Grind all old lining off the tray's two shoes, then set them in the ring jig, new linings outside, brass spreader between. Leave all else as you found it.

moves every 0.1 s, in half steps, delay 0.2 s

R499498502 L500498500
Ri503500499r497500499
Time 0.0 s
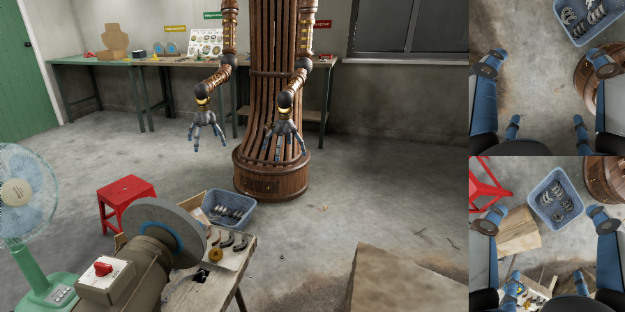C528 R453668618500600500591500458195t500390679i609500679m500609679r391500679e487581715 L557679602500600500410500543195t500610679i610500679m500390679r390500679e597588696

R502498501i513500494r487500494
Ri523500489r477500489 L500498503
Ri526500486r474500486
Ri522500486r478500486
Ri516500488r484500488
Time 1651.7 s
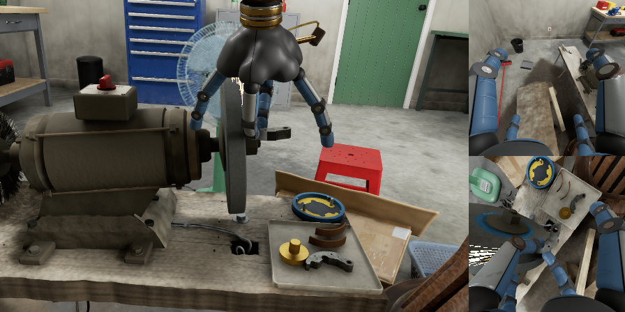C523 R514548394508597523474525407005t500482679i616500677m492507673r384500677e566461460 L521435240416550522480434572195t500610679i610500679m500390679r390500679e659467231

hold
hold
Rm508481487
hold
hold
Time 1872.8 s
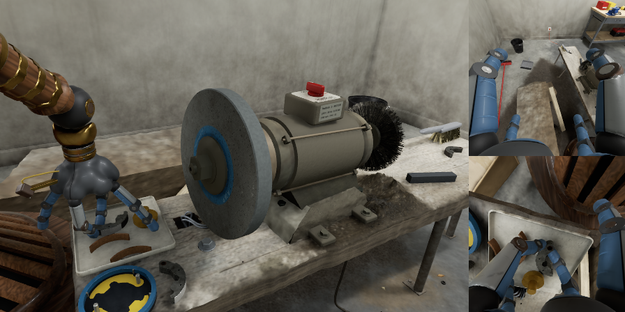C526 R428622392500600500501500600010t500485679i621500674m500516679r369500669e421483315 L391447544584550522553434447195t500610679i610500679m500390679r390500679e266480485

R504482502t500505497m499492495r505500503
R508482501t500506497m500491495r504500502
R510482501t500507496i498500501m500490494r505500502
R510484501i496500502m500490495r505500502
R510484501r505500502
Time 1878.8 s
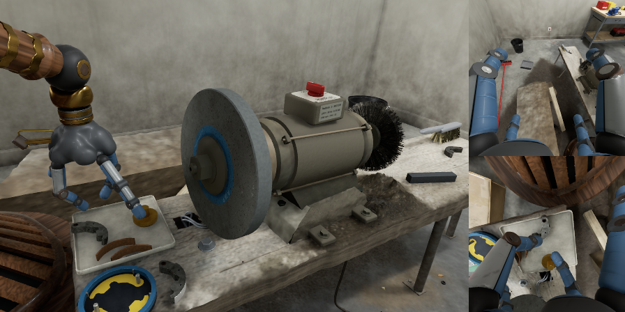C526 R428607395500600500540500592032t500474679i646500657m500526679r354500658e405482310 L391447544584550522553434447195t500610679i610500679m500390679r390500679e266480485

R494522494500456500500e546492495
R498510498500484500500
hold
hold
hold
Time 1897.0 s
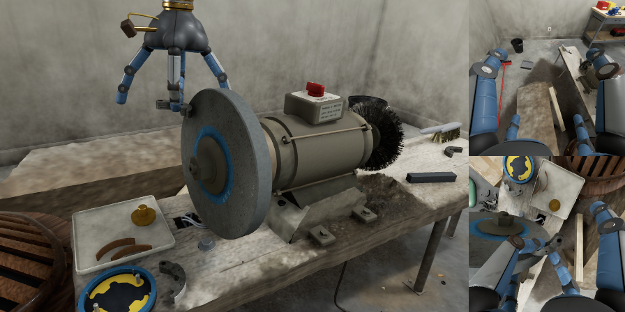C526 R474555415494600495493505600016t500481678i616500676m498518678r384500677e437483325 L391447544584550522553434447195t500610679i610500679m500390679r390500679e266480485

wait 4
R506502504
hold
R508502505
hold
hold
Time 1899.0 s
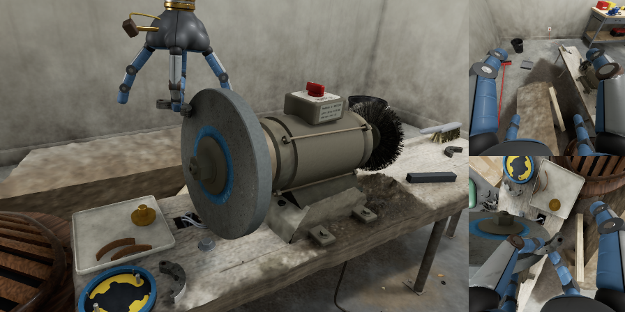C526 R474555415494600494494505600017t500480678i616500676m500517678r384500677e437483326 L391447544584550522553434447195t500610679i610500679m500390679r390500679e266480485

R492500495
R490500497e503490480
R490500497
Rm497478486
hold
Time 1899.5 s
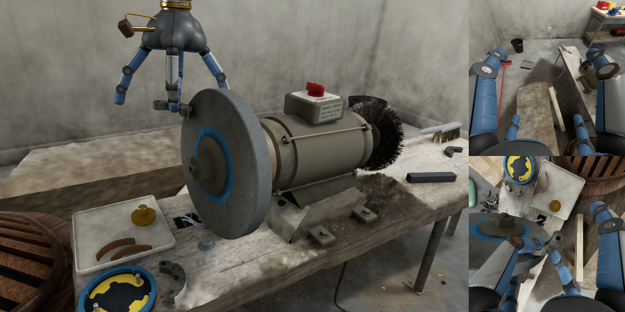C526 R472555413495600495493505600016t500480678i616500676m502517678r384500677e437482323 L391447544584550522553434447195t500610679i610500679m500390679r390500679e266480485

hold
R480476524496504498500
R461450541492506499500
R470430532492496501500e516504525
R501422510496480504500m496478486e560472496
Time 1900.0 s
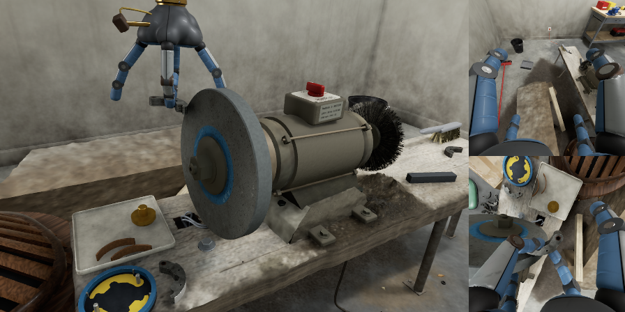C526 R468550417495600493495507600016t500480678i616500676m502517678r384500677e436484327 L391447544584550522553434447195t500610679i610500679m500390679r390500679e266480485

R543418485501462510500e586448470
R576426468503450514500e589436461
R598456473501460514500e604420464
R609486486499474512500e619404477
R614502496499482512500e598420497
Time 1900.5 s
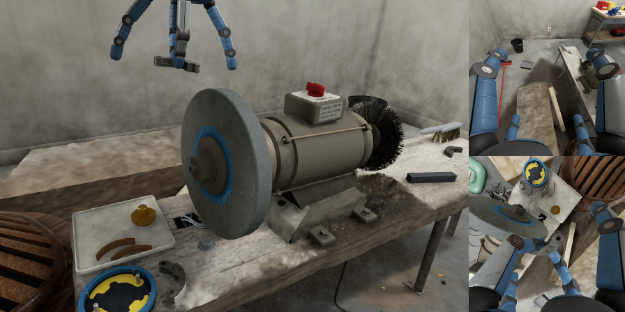C526 R481531413489599490464506593016t500480678i616500676m501517678r384500677e458471323 L391447544584550522553434447195t500610679i610500679m500390679r390500679e266480485

R614508498499484512500e569446513
R612510498499484510500e554458522
R608510496501486508500e540472529
R590518495500490506500e526486528
R566530497500492504500
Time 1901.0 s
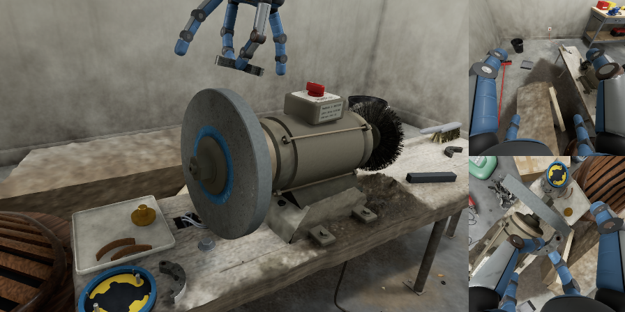C526 R513533412479597486448501585016t500480678i616500676m501517678r384500677e479456330 L391447544584550522553434447195t500610679i610500679m500390679r390500679e266480485

R536534501500494502500
R515532507
R507522518
R510508523
R516502525
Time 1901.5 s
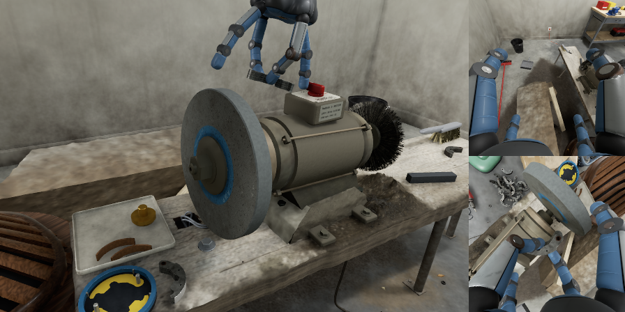C526 R521540413477596486445499584016t500480678i616500676m501517678r384500677e483455337 L391447544584550522553434447195t500610679i610500679m500390679r390500679e266480485

R524502522t501517490m496478486
R531502516500500498500
R533502510
R528498504
R520492499
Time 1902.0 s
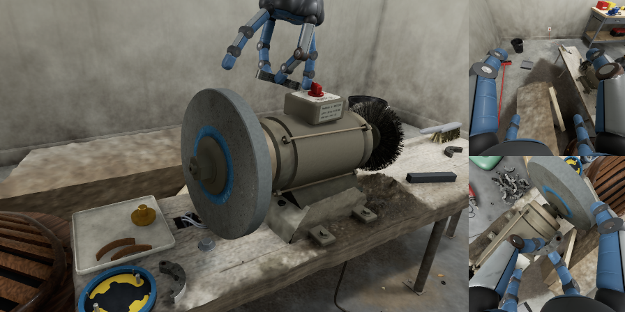C526 R528540417478596485445500584016t500480678i616500676m499517677r390501679e487453343 L391447544584550522553434447195t500610679i610500679m500390679r390500679e266480485

R512474495
R507460489
R516472467
R522494448
R515504463
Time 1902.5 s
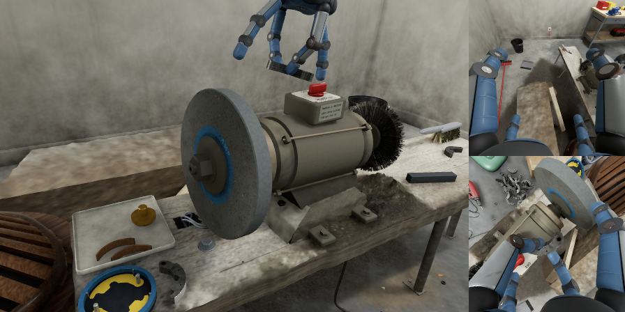C526 R532533412478597486445500584016t500480678i616500676m499517677r385500677e488449340 L391447544584550522553434447195t500610679i610500679m500390679r390500679e266480485

Rm500478486
hold
hold
hold
hold
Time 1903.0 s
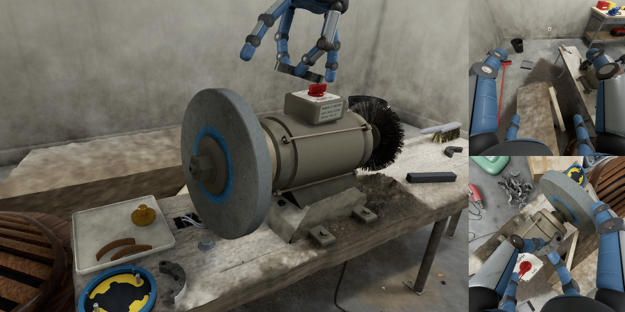C526 R533534408478596486445500584016t500480678i616500676m499516677r385500677e488449337 L391447544584550522553434447195t500610679i610500679m500390679r390500679e266480485

hold
hold
hold
hold
hold
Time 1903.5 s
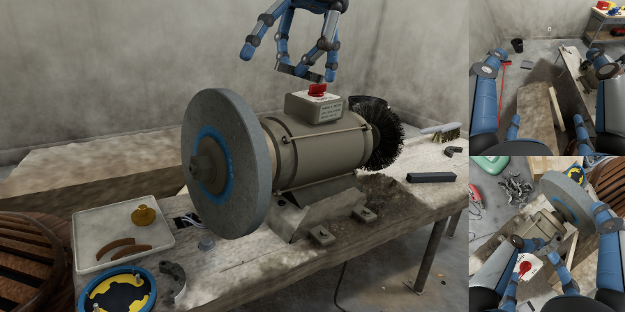C526 R533534408478596486445500584016t500480678i616500676m499516677r385500677e488449337 L391447544584550522553434447195t500610679i610500679m500390679r390500679e266480485

hold
R500518502
R500534502
R499532510
R499520518
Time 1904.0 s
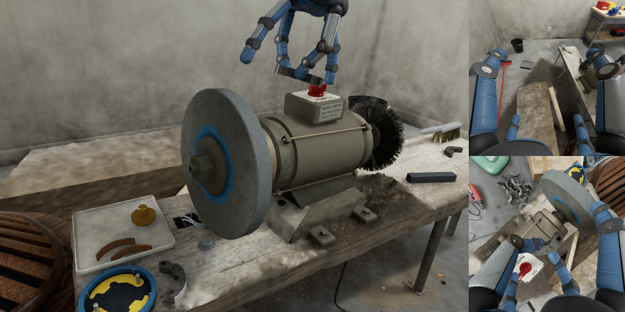C526 R533538408478596485445500584016t500480678i616500676m499516677r385500677e487450338 L391447544584550522553434447195t500610679i610500679m500390679r390500679e266480485

R498508526
R494502529
R488500529
R482500529
R476502528
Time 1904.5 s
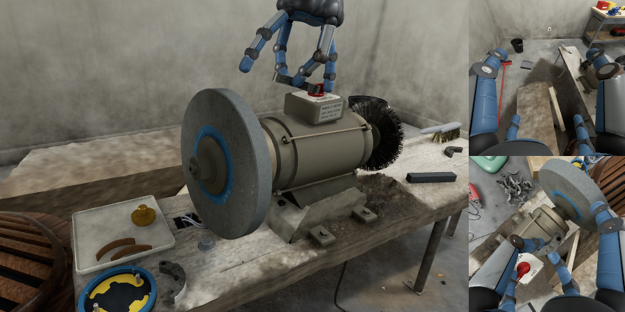C526 R533540413478596485447501585016t500480678i616500676m499516677r387492678e488451342 L391447544584550522553434447195t500610679i610500679m500390679r390500679e266480485

R470500526
R471496520
R479490510
R492470503e497498488
R502454502
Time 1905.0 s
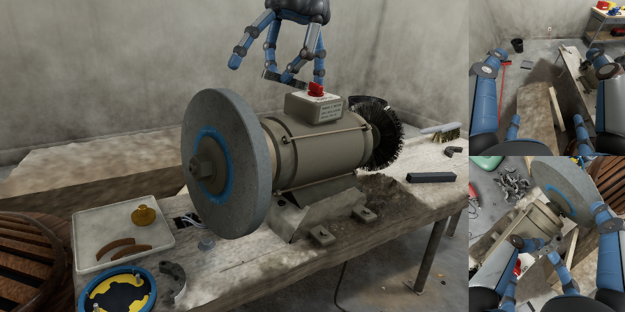C526 R527539417478597485446501584016t500480678i616500676m499516677r384499676e487452343 L391447545584550522553434447195t500610679i610500679m500390679r390500679e266480485

R504468502
R502488504m500478486
R500500504
hold
hold
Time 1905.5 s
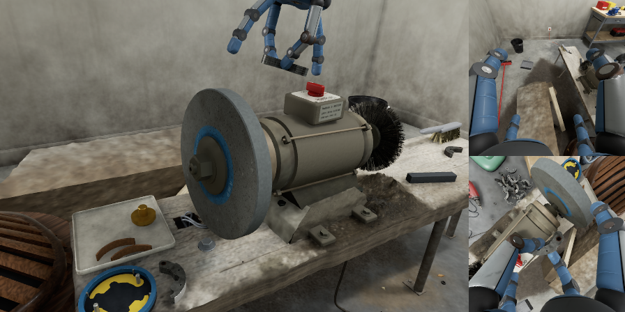C526 R528532417478597486445500584016t500480678i616500676m500516677r384500677e488450342 L391447544584550522553434447195t500610679i610500679m500390679r390500679e266480485

hold
hold
R444498496500506494500
R387496490499514490500
R361492490501516488500
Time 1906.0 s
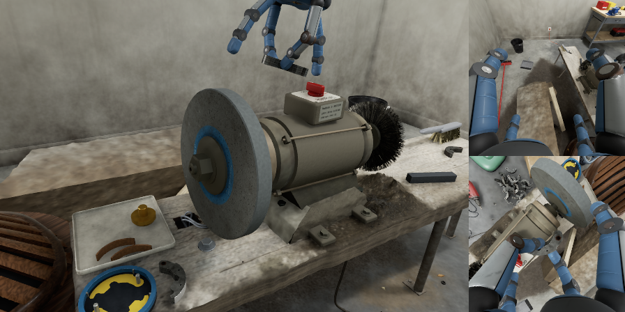C526 R523532417479597486447501585016t500480678i616500676m501516677r384500677e486452339 L391447544584550522553434447195t500610679i610500679m500390679r390500679e266480485

R361492490501516490500
R363494492501516490500
R365500494499518490500e448518444
R372516503499526490500e457514459
R385534514497534490500
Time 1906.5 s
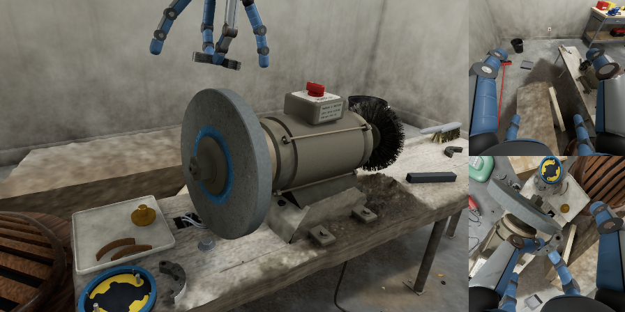C526 R487530414490599490461505592016t500480678i616500676m501516677r384500677e467463322 L391447544584550522553434447195t500610679i610500679m500390679r390500679e266480485

R404558533495546490500
R429572543493550490500
R460550531496532494500
R487518513498512498500
hold
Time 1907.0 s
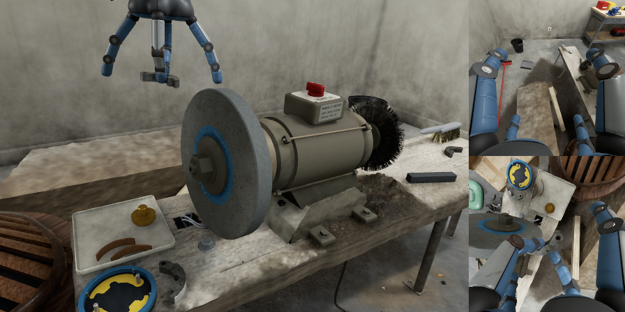C526 R465544421496599490497510599016t500481678i616500676m501516677r384500677e453476327 L391447544584550522553434447195t500610679i610500679m500390679r390500679e266480485

hold
hold
hold
hold
R500500502
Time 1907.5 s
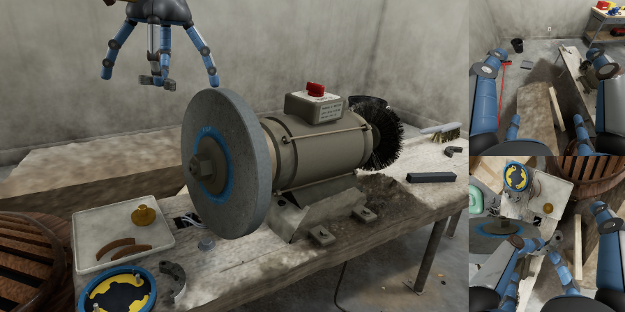C526 R465544421495599490499510599016t500480678i616500676m501516677r384500677e452476327 L391447544584550522553434447195t500610679i610500679m500390679r390500679e266480485

Rm497479487
hold
R502502500
R513516491
R524534478500498500500
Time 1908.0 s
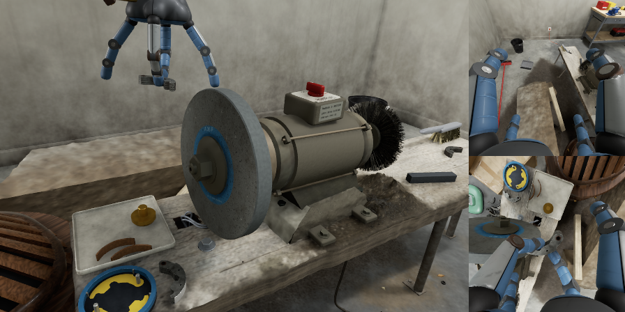C526 R465544420495599490498510599015t500481678i616500676m499516677r384500677e452476327 L391447544584550522553434447195t500610679i610500679m500390679r390500679e266480485

R530540472
R530536476t500516491m500479487
R525528480500500498500
R517520487e505486480
R508512495
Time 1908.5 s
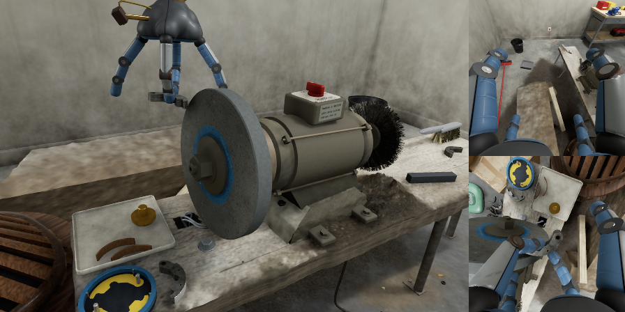C526 R472553414496599490498510599015t500481678i616500676m499516677r384500677e452474322 L391447544584550522553434447195t500610679i610500679m500390679r390500679e266480485

R502504500
R500500502
hold
hold
hold
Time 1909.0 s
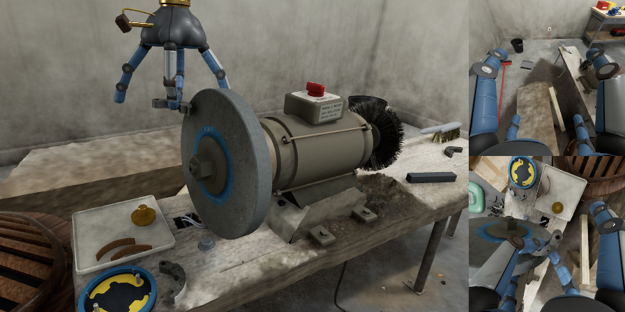C526 R473554413496599490498510599015t500481678i616500676m499516677r384500677e453473321 L391447544584550522553434447195t500610679i610500679m500390679r390500679e266480485

hold
hold
hold
hold
hold
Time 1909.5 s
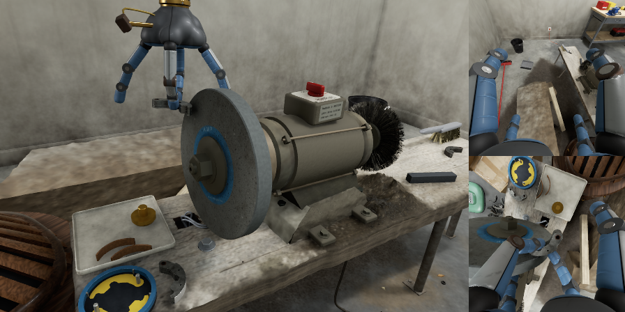C526 R473554413496599490498510599015t500481678i616500676m499516677r384500677e453473321 L391447544584550522553434447195t500610679i610500679m500390679r390500679e266480485

hold
Rm501479486
hold
hold
hold
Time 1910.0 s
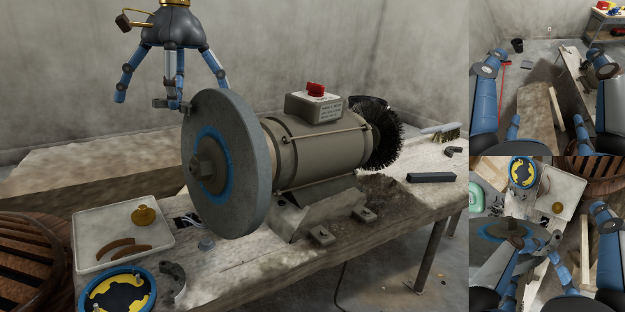C526 R473554413496599490498510599015t500481678i616500676m501516677r384500677e453473321 L391447544584550522553434447195t500610679i610500679m500390679r390500679e266480485

hold
Rm498480488
hold
hold
hold
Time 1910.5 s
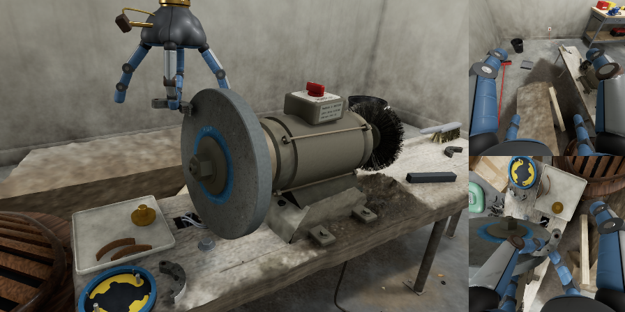C526 R473554413496599490498510599015t500481678i616500676m501516677r384500677e453473321 L391447544584550522553434447195t500610679i610500679m500390679r390500679e266480485

hold
hold
hold
hold
hold
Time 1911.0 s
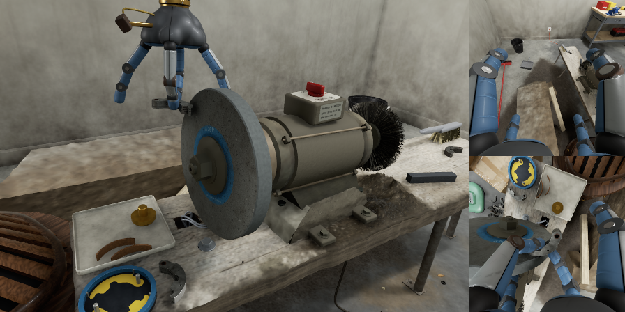C526 R473554413496599490498510599015t500481678i616500676m501516677r384500677e453473321 L391447544584550522553434447195t500610679i610500679m500390679r390500679e266480485

hold
hold
hold
hold
hold
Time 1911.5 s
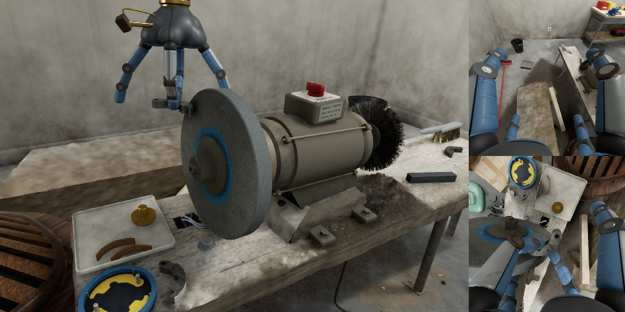C526 R473554413496599490498510599015t500481678i616500676m501516677r384500677e453473321 L391447544584550522553434447195t500610679i610500679m500390679r390500679e266480485

R504502506498500500500
R509502509498500502500t500518489m498477485
R509502509t500519489m498476485
R506502506m498476484
R504500506m500476485
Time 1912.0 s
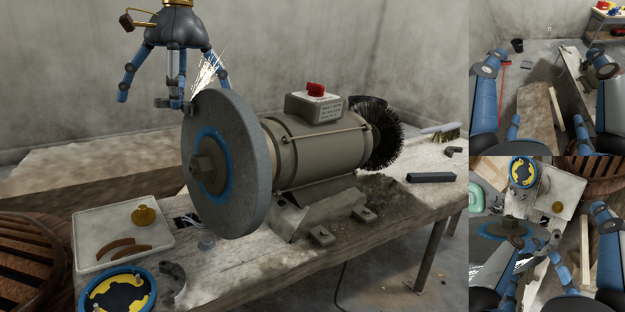C526 R475554414495599489497511599014t500482678i616500676m499515677r384500677e454473323 L391447544584550522553434447195t500610679i610500679m500390679r390500679e266480485

R502500504498500500500
R500500504498500502500
hold
R500502504498498502500
hold
